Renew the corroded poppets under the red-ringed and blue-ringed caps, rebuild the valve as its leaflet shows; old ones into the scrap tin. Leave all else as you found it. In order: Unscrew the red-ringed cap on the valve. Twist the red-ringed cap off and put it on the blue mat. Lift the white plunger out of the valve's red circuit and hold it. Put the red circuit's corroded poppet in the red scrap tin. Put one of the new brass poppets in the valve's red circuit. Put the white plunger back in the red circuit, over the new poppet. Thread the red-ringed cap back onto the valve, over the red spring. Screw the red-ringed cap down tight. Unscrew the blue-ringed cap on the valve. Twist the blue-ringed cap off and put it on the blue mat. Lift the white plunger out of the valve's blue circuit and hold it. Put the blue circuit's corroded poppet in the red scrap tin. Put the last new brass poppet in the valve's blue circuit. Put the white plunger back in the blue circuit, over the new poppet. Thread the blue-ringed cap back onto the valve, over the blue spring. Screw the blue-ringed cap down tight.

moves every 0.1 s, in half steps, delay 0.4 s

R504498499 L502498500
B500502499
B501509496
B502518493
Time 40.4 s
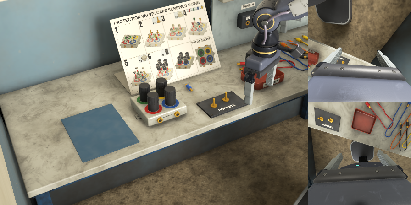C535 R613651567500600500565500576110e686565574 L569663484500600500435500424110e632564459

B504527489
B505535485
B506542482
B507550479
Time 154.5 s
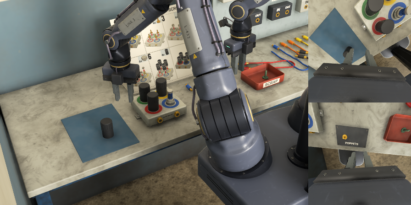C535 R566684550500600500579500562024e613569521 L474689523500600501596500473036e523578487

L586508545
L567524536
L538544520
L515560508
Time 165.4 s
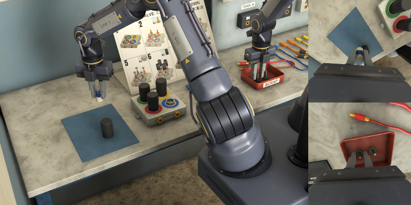C535 R594714587500600500593500538024e615588548 L447686523500600500596500472023e505587489

R432470440500484500500
R418490428500486498500
R413496425500486500500
R413498423498486500500
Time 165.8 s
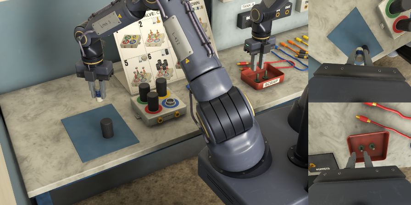C535 R591700585500600500589500545024e617580540 L447686523500600500596500472023e505587489

R412498421498484500500
R413498423500484500500
R413500423500486500500
R418504428500486500500
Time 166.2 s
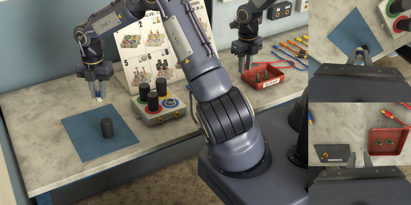C535 R573697570500600500584500555024e607578534 L447687523500600500596500472023e505587489

R427508437500486502500
R453518457500490502500
R476526477498492502500
R492520491
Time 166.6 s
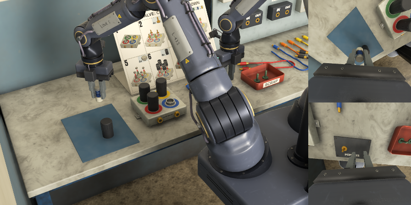C535 R557697556501600500578500562024e598577529 L447687523500600500596500472023e505587489

R499508496500498500500
hold
hold
hold
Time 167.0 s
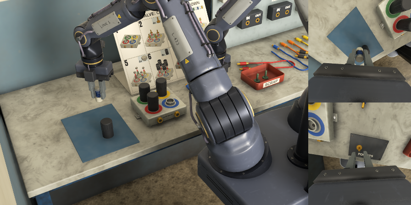C535 R546702546500600500572500569024e589581527 L447687523500600500596500472023e505587489

hold
R502498500
hold
hold
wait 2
